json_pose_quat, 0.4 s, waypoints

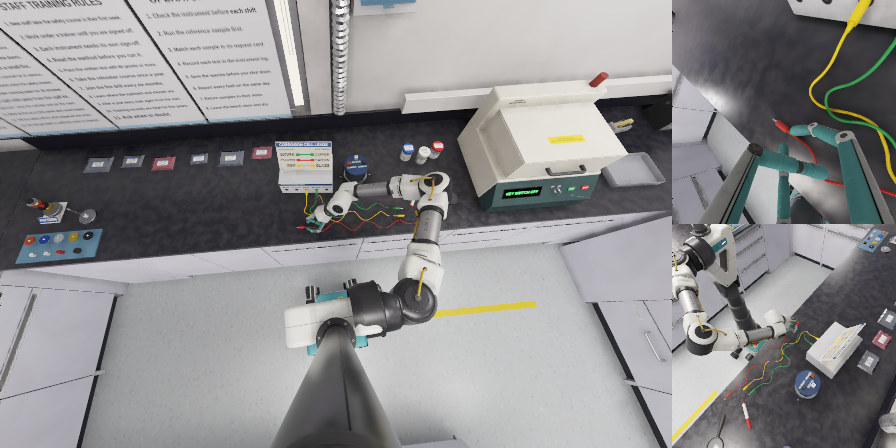R 460 72 45, 8 58 -81, -11 -80 -58, 47, tips 0 54 155, 16 9 199, -16 9 200. Base. Camera 35 -16 1108, 35 -5 -93, -16 -99 0
{"arm": {"position": [0.460, 0.072, 0.045], "rotation": [0.306, -0.950, 0.064, -0.022], "gripper": 0.047, "thumb": [0.000, 0.054, 0.155], "index": [0.016, 0.009, 0.199], "middle": [-0.016, 0.009, 0.200]}, "base": [0.000, 0.000, 0.000]}

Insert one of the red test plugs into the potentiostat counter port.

{"arm": {"position": [0.463, 0.101, 0.012], "rotation": [0.308, -0.950, 0.052, -0.016], "thumb": [0.000, 0.054, 0.154], "index": [0.015, 0.008, 0.200]}}
